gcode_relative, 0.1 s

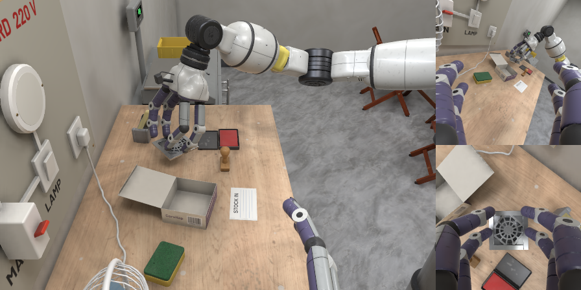R 898 38 97, 22 37 -90, 86 -52 0, 57, tips 29 -42 234, 29 41 234, -29 54 236, -29 -55 237. L 516 501 236, 73 -66 -15, -56 -72 42, 202, tips 29 117 235, 29 -117 234, -29 -117 234, -29 117 234. Camera 438 858 749, 27 -76 -59, -94 -34 0

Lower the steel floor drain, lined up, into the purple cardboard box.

T1 G91 G1 X-5.5 Y7.2 Z17.3 A-0.1 B-0.1 C-3.6 S60.4
T1 M100 (middle) 0.0 -2.3 -0.8
T1 M100 (ring) 0.0 2.2 -0.5
